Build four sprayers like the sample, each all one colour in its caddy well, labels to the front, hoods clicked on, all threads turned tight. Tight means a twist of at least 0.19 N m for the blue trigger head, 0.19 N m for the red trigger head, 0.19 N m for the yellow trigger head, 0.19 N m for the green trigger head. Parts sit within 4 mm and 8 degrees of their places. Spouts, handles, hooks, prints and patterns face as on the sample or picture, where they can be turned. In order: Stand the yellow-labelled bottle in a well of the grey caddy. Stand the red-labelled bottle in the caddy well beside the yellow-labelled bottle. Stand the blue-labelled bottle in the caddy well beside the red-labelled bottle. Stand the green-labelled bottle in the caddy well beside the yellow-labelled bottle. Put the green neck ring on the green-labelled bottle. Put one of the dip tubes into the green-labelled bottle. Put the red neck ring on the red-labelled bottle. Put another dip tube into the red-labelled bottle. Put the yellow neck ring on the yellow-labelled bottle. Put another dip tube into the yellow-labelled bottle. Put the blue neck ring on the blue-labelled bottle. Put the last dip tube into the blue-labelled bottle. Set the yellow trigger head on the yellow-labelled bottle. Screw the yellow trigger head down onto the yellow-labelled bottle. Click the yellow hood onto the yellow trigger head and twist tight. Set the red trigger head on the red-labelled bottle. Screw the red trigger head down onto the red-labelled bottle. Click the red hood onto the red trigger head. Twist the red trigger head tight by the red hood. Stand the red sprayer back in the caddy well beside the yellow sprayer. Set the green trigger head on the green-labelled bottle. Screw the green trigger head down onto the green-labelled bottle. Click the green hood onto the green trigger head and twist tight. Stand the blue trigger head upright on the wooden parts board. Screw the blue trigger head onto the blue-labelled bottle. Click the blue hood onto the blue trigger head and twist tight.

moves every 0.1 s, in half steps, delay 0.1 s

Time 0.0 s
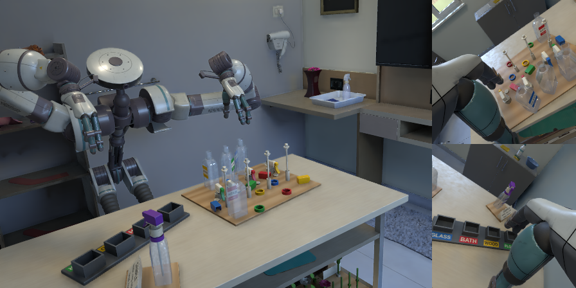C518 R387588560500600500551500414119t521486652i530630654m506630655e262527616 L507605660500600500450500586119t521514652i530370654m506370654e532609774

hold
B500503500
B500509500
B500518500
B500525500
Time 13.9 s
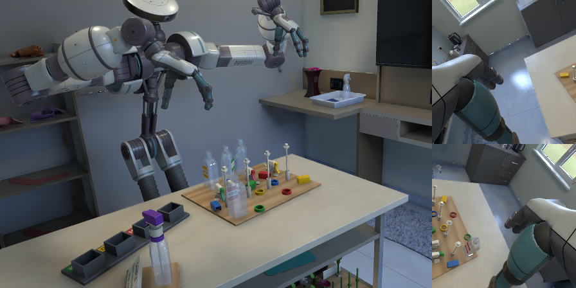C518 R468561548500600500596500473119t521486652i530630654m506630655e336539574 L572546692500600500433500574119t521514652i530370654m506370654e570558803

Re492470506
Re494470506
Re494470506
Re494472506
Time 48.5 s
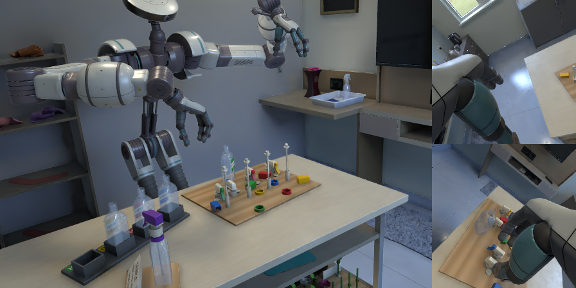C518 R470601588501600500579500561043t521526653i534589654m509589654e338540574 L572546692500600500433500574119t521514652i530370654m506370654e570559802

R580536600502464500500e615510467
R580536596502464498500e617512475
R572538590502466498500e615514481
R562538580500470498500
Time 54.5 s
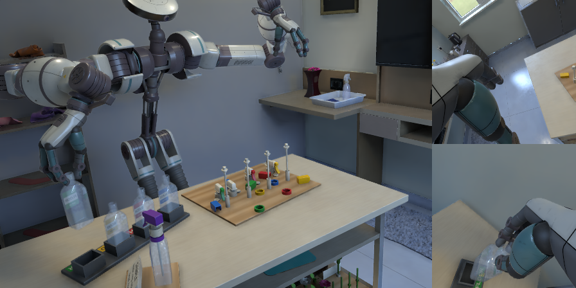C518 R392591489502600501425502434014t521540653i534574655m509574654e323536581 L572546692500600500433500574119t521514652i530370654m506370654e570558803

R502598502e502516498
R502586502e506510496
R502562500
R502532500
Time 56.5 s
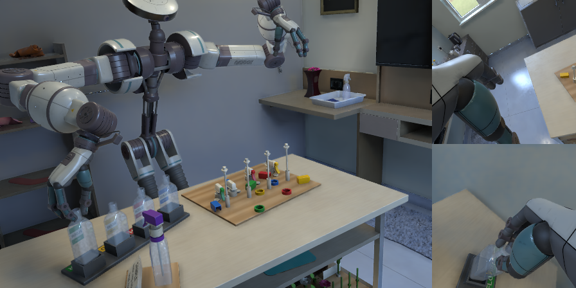C518 R392614487501600500427500432014t520539653i534573654m509574655e325541580 L572546692500600500433500574119t521514652i530370654m506370654e570558803

hold
hold
R500498500
R500494498
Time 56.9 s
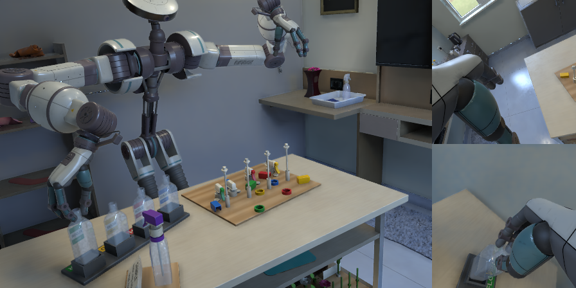C518 R392614487501600500427501432014t521539653i534573654m509574655e325541580 L572546692500600500433500574119t521514652i530370654m506370654e570558803

R500492498
R500490500
hold
hold
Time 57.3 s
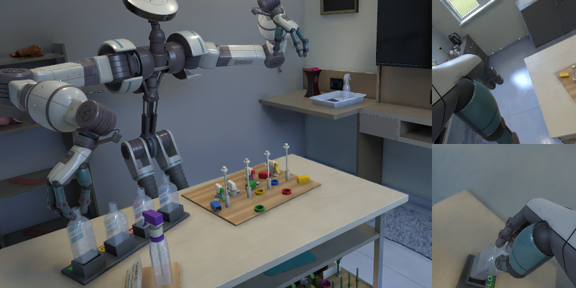C518 R392613487501600500427501432014t521539653i534573654m509574655e325540580 L572546692500600500433500574119t522514652i530370654m506370654e570558803

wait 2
R500500502
R500500504502502500500
R498502508502504500500
R500504508500504500500
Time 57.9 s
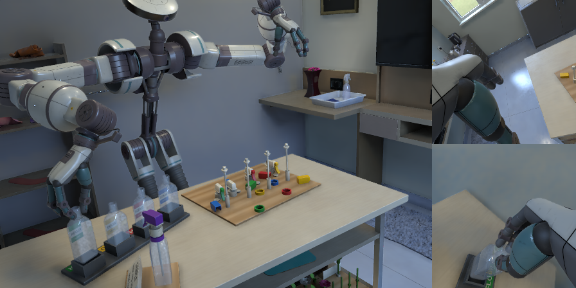C518 R392613487501600500427501432014t521539653i534573654m509574655e325540580 L572546692500600500433500574119t521514652i530370654m506370654e570558803

R500506506500504500500
R500508502
R500510500
R500512500
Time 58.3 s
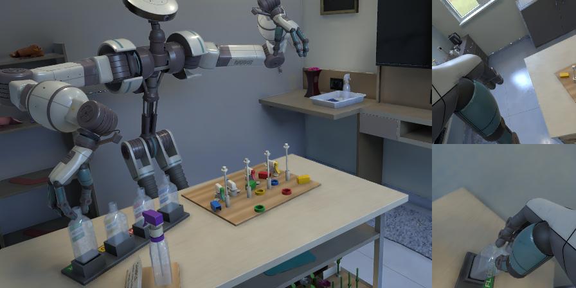C518 R392614488501600500425501434014t521539653i534573654m509574655e325541580 L572546692500600500433500574119t521514652i530370654m506370654e570558803

R500512500
R500512500
R502510500
R502510500
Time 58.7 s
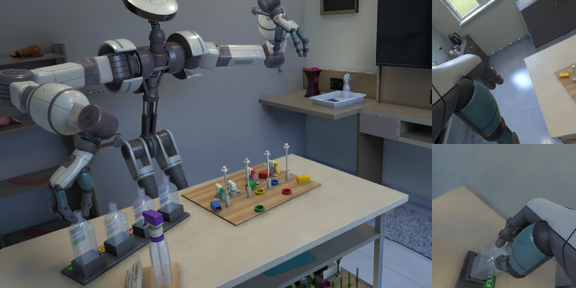C518 R392616488501600501425501434014t521539653i534573654m509574655e326541580 L572546692500600500433500574119t521514652i530370654m506370654e570558803

R500512500
R500512500
R500512500t503513496
R502512500
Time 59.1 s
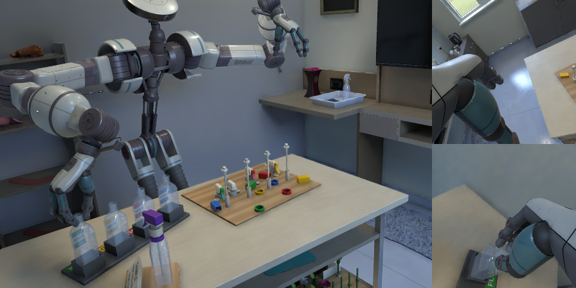C518 R392619488501600501425501434014t521539653i534573654m509574655e326542579 L572546692500600500433500574119t521514652i530370654m506370654e570558803

R502512502
R502510502
R500510500t502511497i498494498m500495498
R500512500t501508498i498495498m500496498
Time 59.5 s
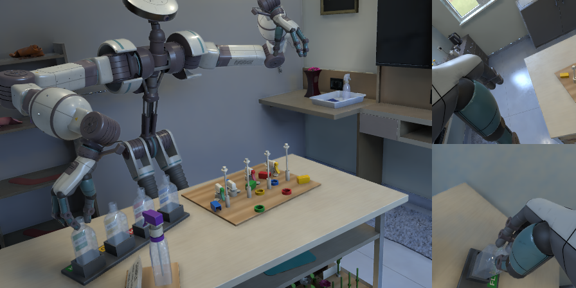C518 R392621489501600501425501434014t522540653i534573655m509574655e327543579 L572546692500600500433500574119t521514652i530370654m506370654e570558803

R500512500
R500508500
Rt501511497
Rt501512497i499494498m500496498
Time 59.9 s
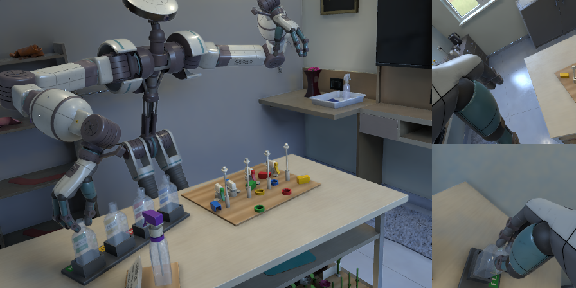C518 R393623488501600500425501434014t522539653i533574654m509573654e327543579 L572546692500600500433500574119t521514652i530370654m506370654e570558803

R500500500t502513497i499493498m500495498
hold
hold
Rt501513496
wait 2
Rt501508498i499495499m499496499
R500502500t500502500i500499500m500499500
Rt500499500i500501500m500501500
hold
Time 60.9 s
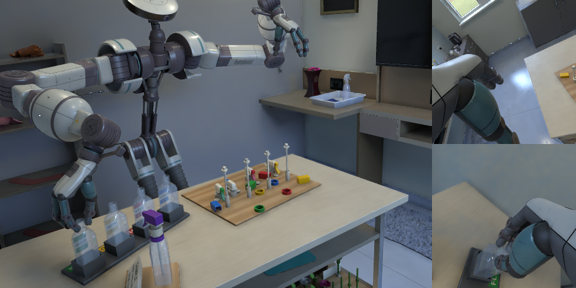C518 R393623489501600500425501434016t522539653i533575655m509574655e327543579 L572546692500600500433500574119t521514652i530370654m506370654e570558803

R500502500500498500500t500499500i500501500m500501500
R500498500i500501500m500501500
R500476500t500496500i500504500m500504500
R504452502t500492500i500509500m500510500
R522432511500498500500t500490500i500511500m500512500
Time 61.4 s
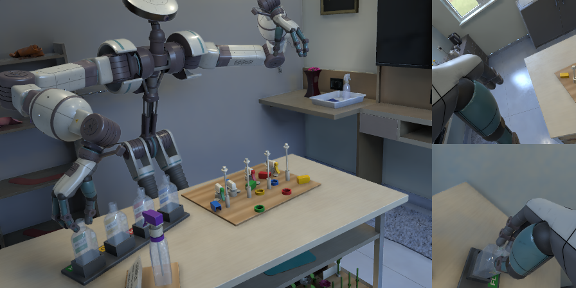C518 R393621489501600500425501433020t521537653i533577655m509577655e326543579 L572546692500600500433500574119t521514652i530370654m506370654e570558803

R543430523500494500500t500490500i500511500m500511500
R575442538500490500500t500494500
R599466551502488500500e538484481
R617488557502486500500e553484475
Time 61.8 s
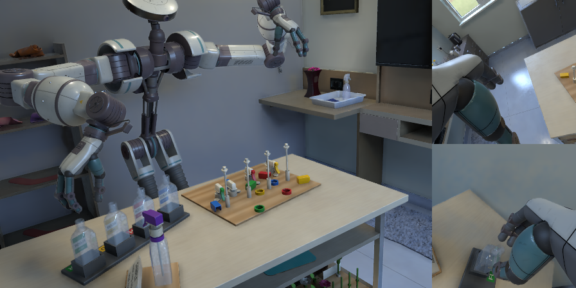C518 R401608493501600500428501430045t521525653i533590655m509590655e327540579 L572546692500600500433500574119t522514652i530370654m506370654e570558803

R621502559500486502500e561488474
R621518561500486502500e569498472
R621526561500486500500e573502472
R621532561502486498500e577504474
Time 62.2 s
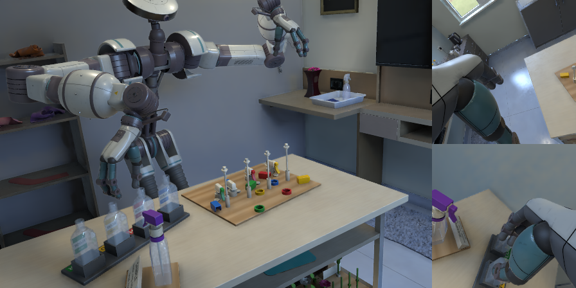C518 R426607505500600500435500424046t521525653i533591655m509591655e339538573 L572546692500600500433500574119t521514652i530370654m506370654e570558803

R619534561502486498500e581506476
R619536559500486500500e585508478
R617544561500486500500e591512480
R617544559500486500500e592514484
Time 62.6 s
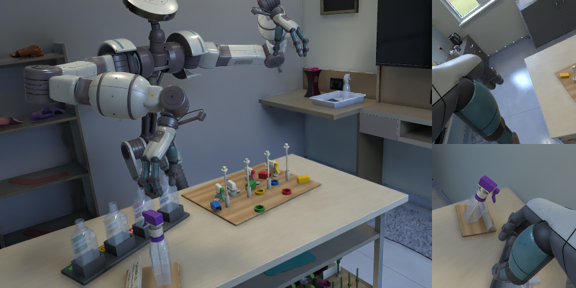C518 R451614518500600500443500418046t521525653i533591655m509591655e357539568 L572546692500600500433500574119t522514652i530370654m506370654e570558803

R615544559502486498500e594516488
R613550559502486498500e596522490
R613552557500486500500e600526497
R613554557500486500500e602528501
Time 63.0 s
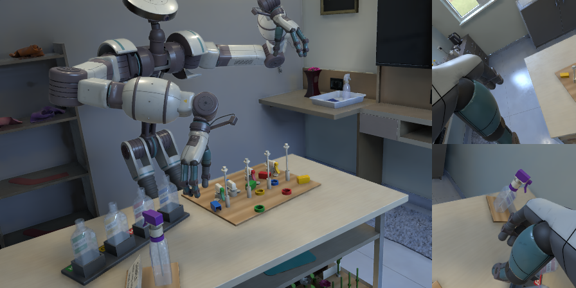C518 R475624531500600501452501412046t521525653i533591655m509591655e377543565 L572546692500600500433500574119t521514652i530370654m506370654e570558803

R613552557500486498500e602526507
R609562559500486498500e602534511
R609556555498488498500e602534517
R599558551498488498500e596536520
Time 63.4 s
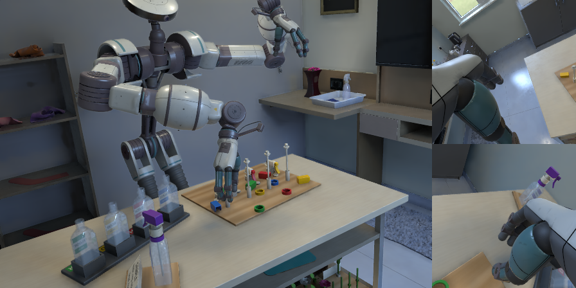C518 R498636542500600501461501408046t521525653i533591655m509591655e399549566 L572546692500600500433500574119t521514652i530370654m506370654e570558803

R585556544500490500500e581536522
R563546534500492498500e562528520
R543536523500494498500
R522520511
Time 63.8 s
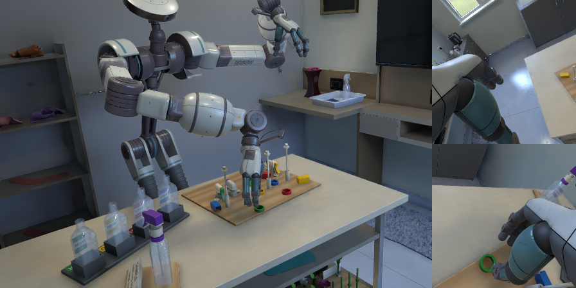C518 R517647552500600501468501405047t521525653i533591655m509591655e417556571 L572546692500600500433500574119t521514652i530370654m506370654e570558803

hold
hold
hold
R498510502
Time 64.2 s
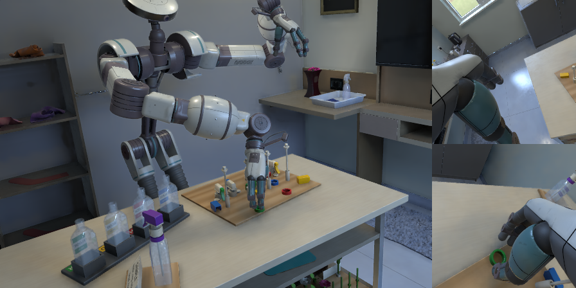C518 R519650553500600501469501405047t521525653i533591655m509591655e420558572 L572546692500600500433500574119t521514652i530370654m506370654e570558803

R496522504500498500500
R496526506
R498522504
R500514502
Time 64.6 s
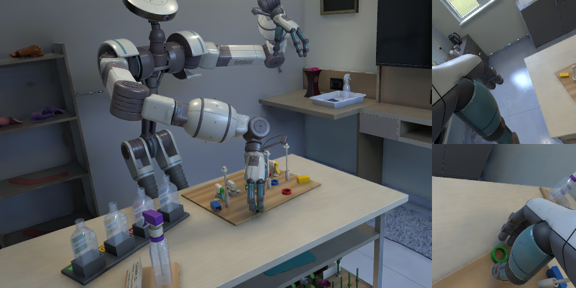C518 R519653554500600501470501405047t521525653i533591655m509591655e419560572 L572546692500600500433500574119t521514652i530370654m506370654e570558803

R500510500
hold
hold
hold
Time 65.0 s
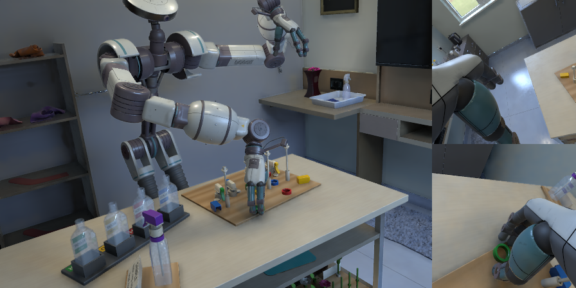C518 R519655554501600501470501405047t521525653i533591655m509591655e420561573 L572546692500600500433500574119t521514652i530370654m506370654e570558803

hold
Rt500505500i500496500m500496500
Rt500508500i500492500m500493500
Rt500511500i500490500m500490500
Rt500512500i500494500
R498502498t500505500i500494500m500495500
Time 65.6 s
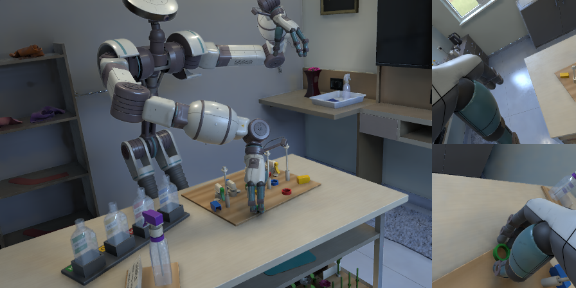C518 R519655554501600501470501405032t521531654i534582655m509583655e420561573 L572546692500600500433500574119t521514652i530370654m506370654e570558803

R498502498t500502499i500498499m500499499
Rt500505498i500497499m499498499
Rt500506498
Rt500507499m500498500
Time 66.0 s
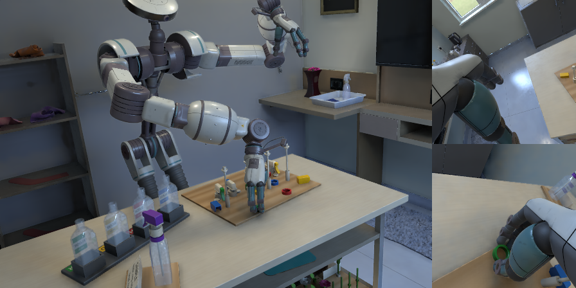C518 R519655554501600501470501405029t521532653i534580655m509581654e420561572 L572546692500600500433500574119t521514652i530370654m506370654e570558803

hold
hold
hold
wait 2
R484486490500496500500
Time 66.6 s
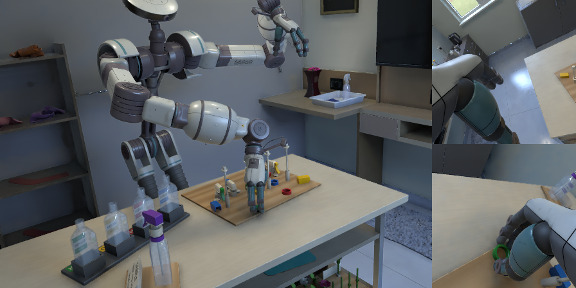C518 R519655554501600501470501405028t521533654i534581655m509581655e420561572 L572546692500600500433500574119t521514652i530370654m506370654e570558803

R463468479500494500500e454472483
R437452466500488500500e423458474
R415446456500484500500e397454471
R397448447500480500500e375458475
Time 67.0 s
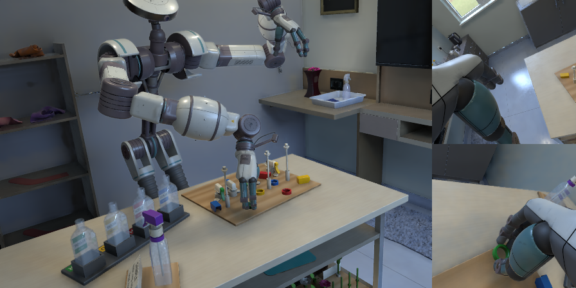C518 R510648549500600500476501403028t521533654i534581655m509581655e411556569 L572546692500600500433500574119t521514652i530370654m506370654e570558803

R391446441502480500500e362458483
R387448439502478500500e358462490
R385454441502478500500e356468498
R385456439500478500500e358474508
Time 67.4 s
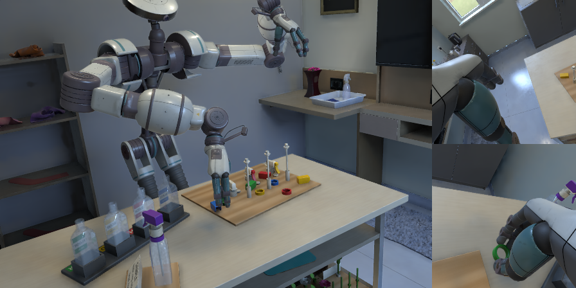C518 R487637537501600501491501400028t521533654i534581655m509581655e383547565 L572546692500600500433500574119t521514652i530370654m506370654e570558803

R385454439500478500500e359476518
R383458439500478500500e365480527
R383462439500478500500e367486535
R383460439500478500500e375490541
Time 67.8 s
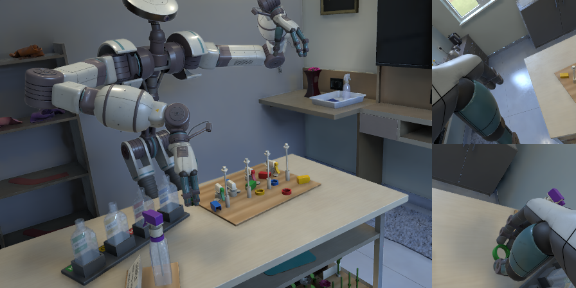C518 R462628525501600500508500400028t521533654i534581655m509581655e354542569 L572546692500600500433500574119t521514652i530370654m506370654e570559803

R383462439500478500500e379494547
R381468439502476500500e389502549
R384466437502476500500e399502551
R384468437500478498500e413504550
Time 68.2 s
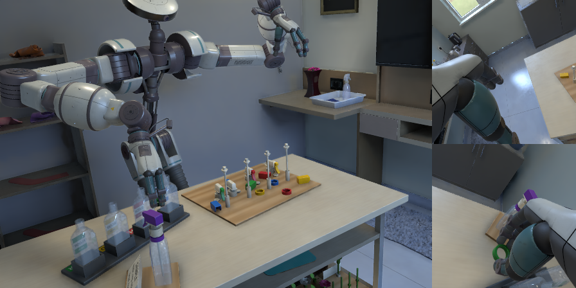C518 R438621512500600501525501403028t521533654i534581655m509581655e329541578 L572546692500600500433500574119t521514652i530370654m506370654e570558803

R384470437500478498500e421504550
R379476439500476500500
R380474437498476500500
R387484441500478500500
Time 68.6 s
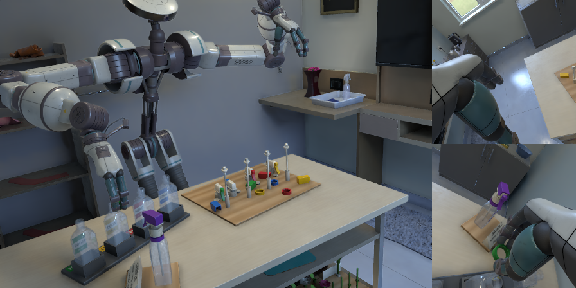C518 R413614499501600500541500409028t521533654i534581655m509581655e312542588 L572546692500600500433500574119t521514652i530370654m506370654e570558803

R401496448500482500500
R427506460500486500500
R449512473500490502500
R474510485
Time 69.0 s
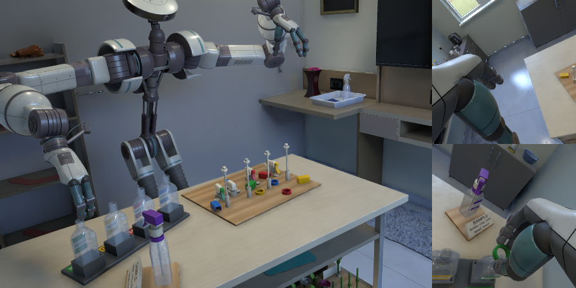C518 R394614489502600501552500414028t521533654i534581655m509581655e304544594 L572546692500600500433500574119t521514652i530370654m506370654e570558803

hold
R500500500498500500500
hold
hold
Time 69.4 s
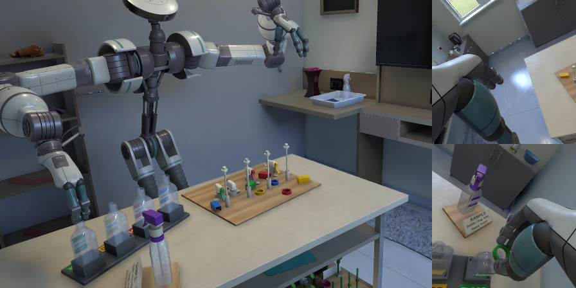C518 R392615488501600500553499415028t521533654i534581655m509581655e304544594 L572546692500600500433500574119t521514652i530370654m506370654e570558803

hold
R500504500502500500500
R500508502504500500500t501505499m500497499
R500512502504500500500
R500512502
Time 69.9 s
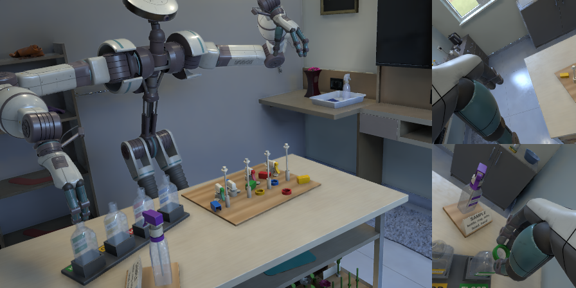C518 R392615488501600501553500415028t521533654i534581655m509581655e304544594 L572546692500600500433500574119t521514652i530370654m506370654e570558803

R500512500
R500512500
R500512500
R500512500
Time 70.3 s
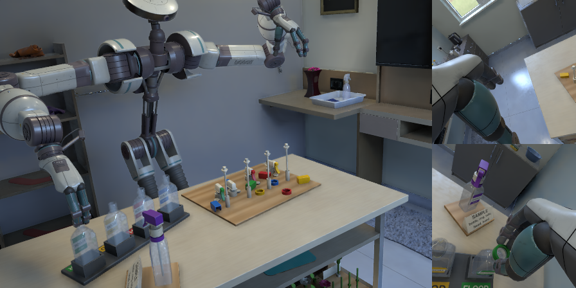C518 R392618488501600502553501415028t522533654i534581655m509581655e305544594 L572546692500600500433500574119t521514652i530370654m506370654e570558803

R500512500
R500512500
R500512500
R500512500
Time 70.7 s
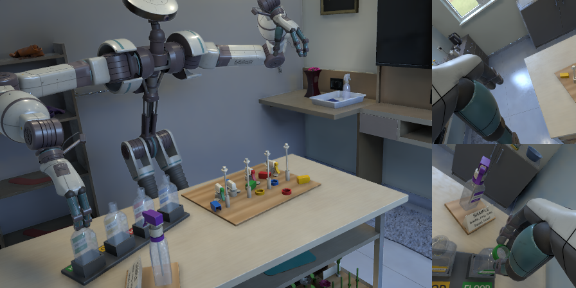C518 R392620488501600502553501415028t522533654i534581655m509581655e305545594 L572546692500600500433500574119t521514652i530370654m506370654e570558803

R500512500
R500512500
R500512500
R498512500
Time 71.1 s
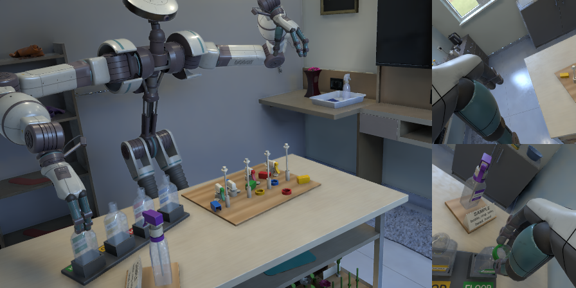C518 R392623488501600502553501415028t522533654i534581655m509581655e305545593 L572546692500600500433500574119t521514652i530370654m506370654e570558803

R500500500
R500498500
hold
hold
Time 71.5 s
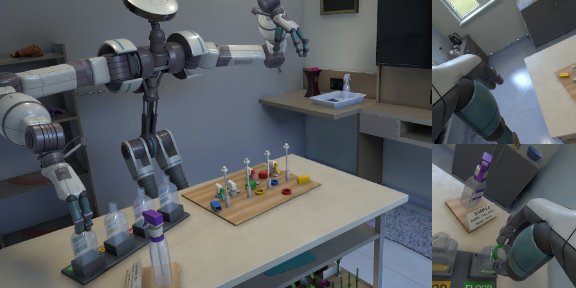C518 R392623488501600502553501415028t522533653i534581655m509581655e305545593 L572546692500600500433500574119t521514652i530370654m506370654e570558803

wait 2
Rt500503499m500498499
R500500500t500501500i500499500m500499500
Rt500499500i500501500m500501500
hold
